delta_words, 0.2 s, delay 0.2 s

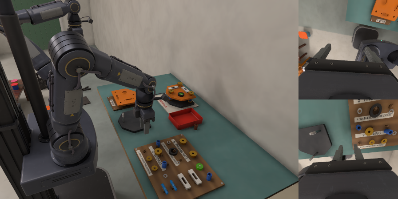R -9 577 668, 0 100 1, 37 1 -93, 34. L -397 387 1139, 0 100 0, 49 0 -87, 110. Base. Camera 663, 1 54 84, 100 -2 0

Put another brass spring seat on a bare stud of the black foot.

R right 19 down 22 near 92 tipaway 0 L right 0 tipaway 0 B500500500
